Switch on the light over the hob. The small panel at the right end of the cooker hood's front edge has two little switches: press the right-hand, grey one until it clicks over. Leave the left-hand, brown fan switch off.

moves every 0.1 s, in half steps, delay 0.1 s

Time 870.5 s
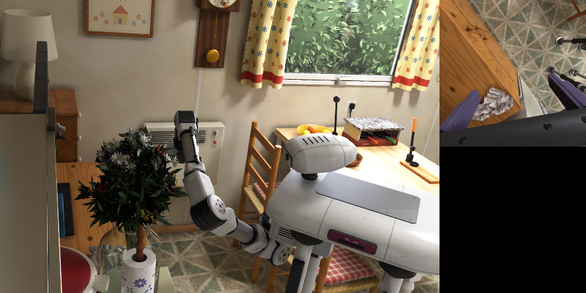C523 R486698627501600507600500494110e513682549

hold
R500496500
R500488500e500488500
R500478500e500476500
R500466500e500464497
R500456500e500458500
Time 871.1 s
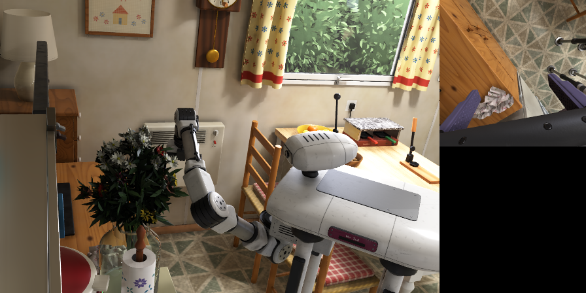C523 R486694627501600507600500494110e513680549

R500446500e500452503
R500444500e502452504
R500450500e500454503
R500456500e500456500
R500458500e500456500
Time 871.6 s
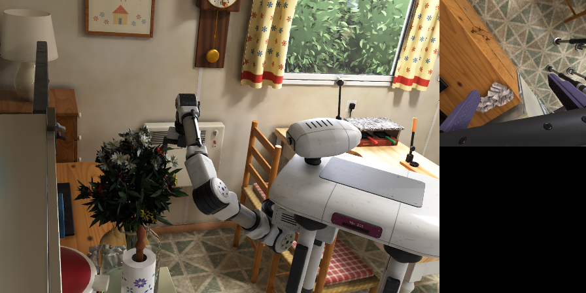C523 R486681627501600507600499494110e513668550

R500458500e500458500
R500460500e500460500
R500462500e500460500
R500460500e500458500
R500460500e500458500
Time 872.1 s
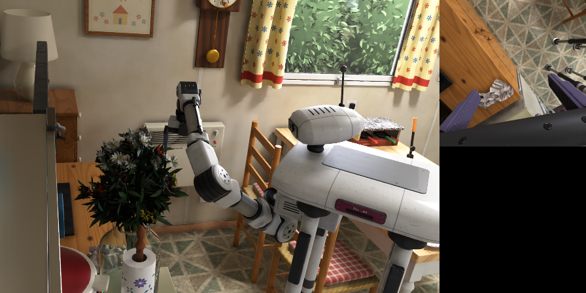C523 R486671627501600507600499494110e513658550

R500458500e500458500
R500458500e500458500
R500458500e500458500
R500460500e500458500
R500460500e498460499
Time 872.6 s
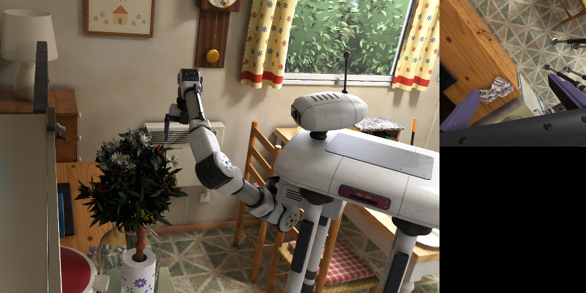C523 R486660627501600507600499494110e513647550

R500456500e500456500
R500456500e500456500
R500462500e500458497
R500472500e499464494
R500484500e498478496
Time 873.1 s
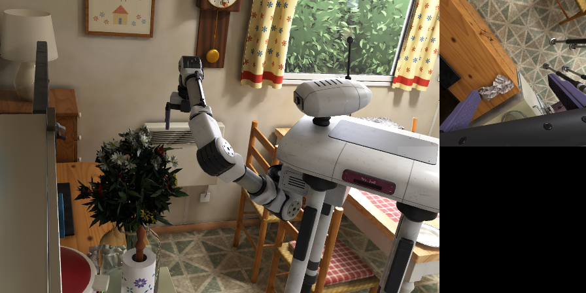C523 R486650627501600507600500494110e513636550

hold
hold
hold
hold
hold
R493486483504496505460
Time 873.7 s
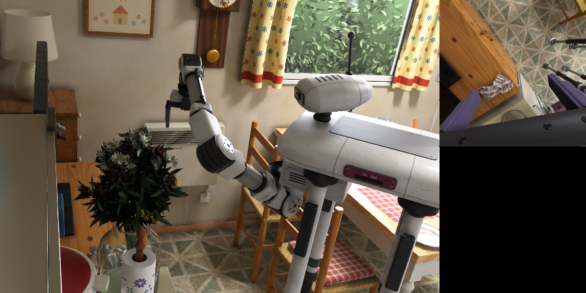C523 R486648627501600507600499494110e513633549

R486472461509490511460
R478456438515486520460e520522448
R471448423519482525460e519532442
R468444417520480527460e519536442
R471442413519478525460e529528445
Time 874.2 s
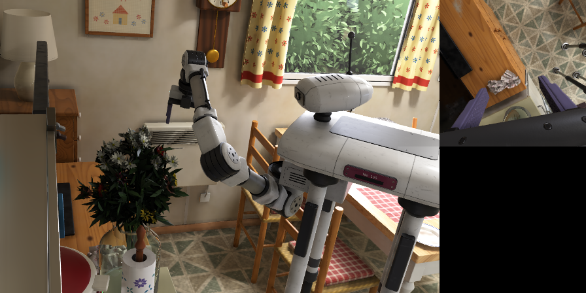C523 R482641616487598516599512504074e516637540

R473440413519478525460e526528452
R473440410519478525460e529524455
R473442410519478525463
R474442408518478527500
R475442407518478527500e553508456
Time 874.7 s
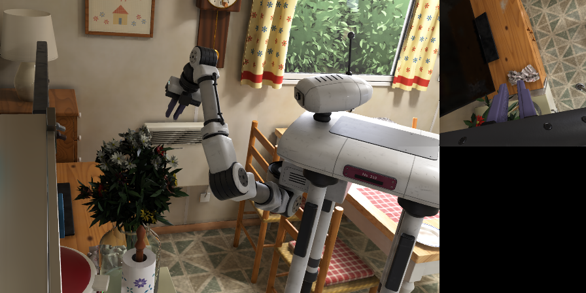C523 R475626593462588528591531526008e524644527

R475442407518478527500
R476444405518478527500
R476446405519478525500
R477448401517476524500
R477450398517474524500
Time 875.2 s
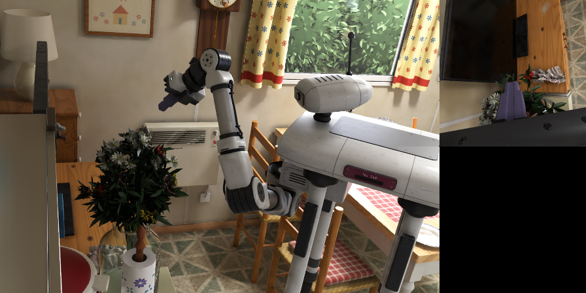C523 R469611569437572531575545549000e535647517

R478452396516474526500
R476456395516474526500
R476462392517474524500e525522478
R476466388517474524500e525524478
R476470385517474524500e524524480
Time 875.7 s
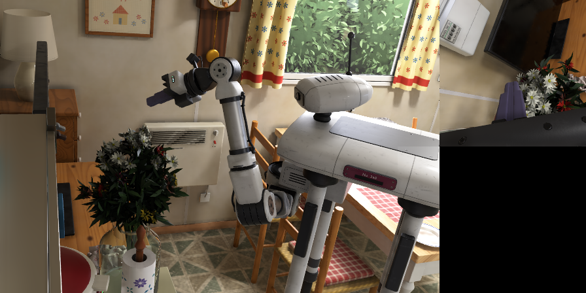C523 R463600542418552523551549571000e541652512

R476472385516474523500e519524484
R477476386516472523500e515522486
R477476386516472523500e511522488
R479478385516472523500e510522490
R479480385516472523500e506520492
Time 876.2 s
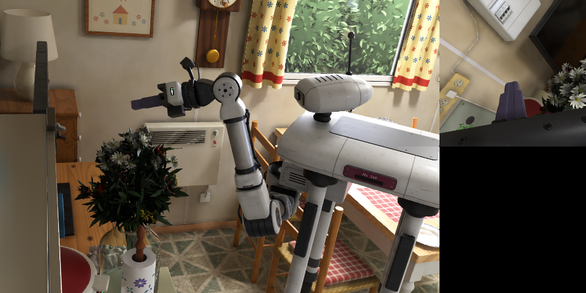C523 R457593513405531509523545586000e546658508

R481480384516472523500e505518493
R481480384517472524500e501516496
R482484382517474524500e498514496
R482486382516474523500e493510500
R485486382514472525500e490508500
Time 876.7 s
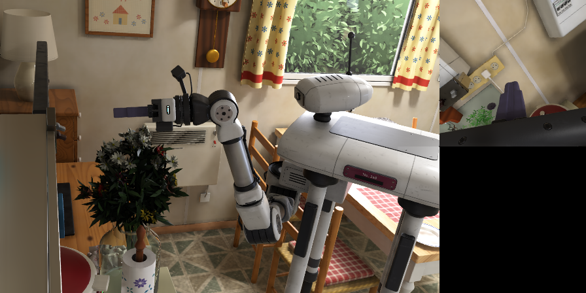C523 R452588483401512489493534594000e546662506

R486486385514472525500e490504503
R489490394514474522500
R490492410511478520500
R493494429508482516500
R495494448506486512500
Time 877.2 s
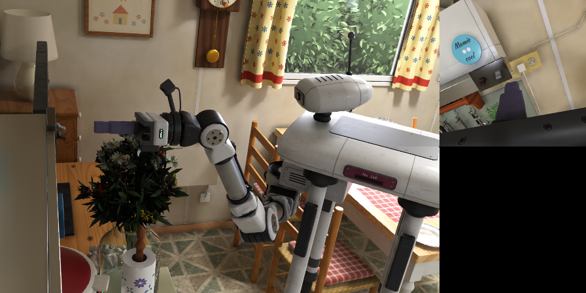C523 R449586455405496468467518593000e543662507

R497496473
R499498492
hold
hold
R482510497
R463520494
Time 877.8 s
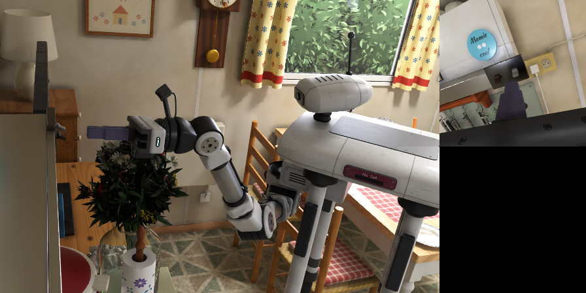C523 R449585448408492462461514591000e542661508

R451520490
R454510489
R470500491
R482496495
R493488495
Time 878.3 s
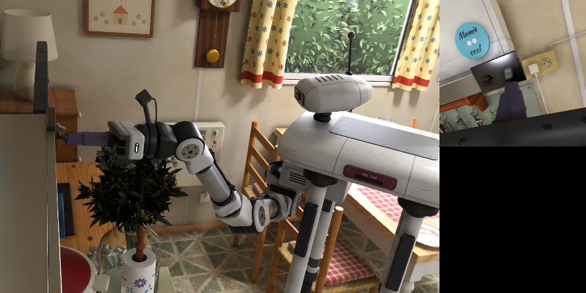C523 R439588446408493462461514591000e535659512

R497486500
R502486501
R500484500
R497488500
R497494500
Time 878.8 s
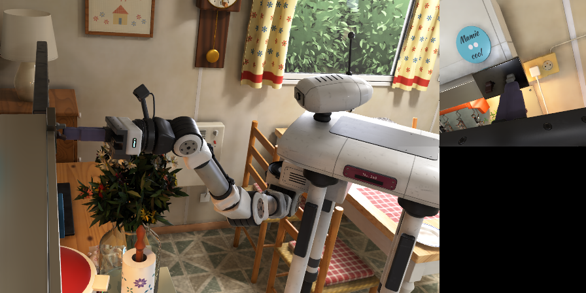C523 R438585445408492462461514591000e534654514

hold
hold
R512504504e518520485
R529510511500500503540
R552514517500500500540
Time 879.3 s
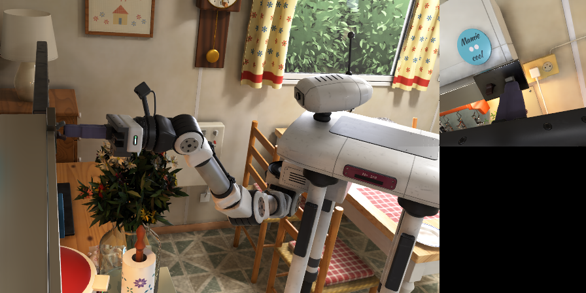C523 R439585446408492462461514591000e535654514

R566512524500500500540
R579508531500500500540
R580508532500500500540e556548469
R573508529500500500540
R559508524501500498540
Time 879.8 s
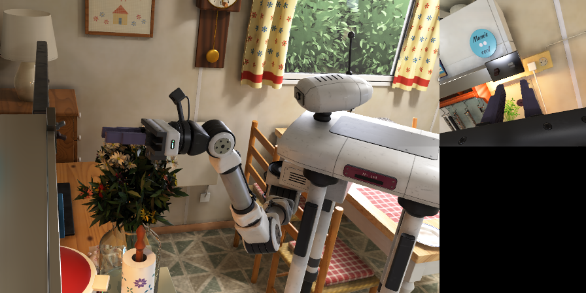C523 R457587453408492461460514591032e547668505

R542506517501502498540
R527504510500502500540
R514504505500500500540
R504500501500500500527
R500500500
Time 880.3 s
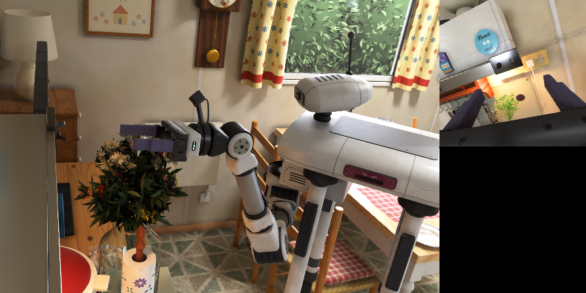C523 R465588456408492461460514591104e553673502

hold
hold
hold
hold
hold
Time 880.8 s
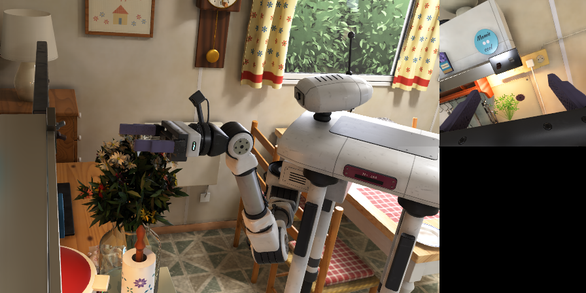C523 R465588456408492461461514591110e553673502

hold
hold
hold
hold
hold
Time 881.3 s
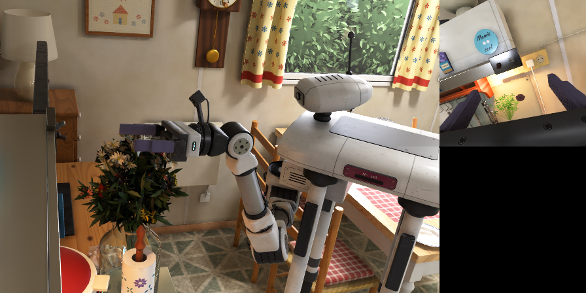C523 R465588456408492461461514591110e553673502

done
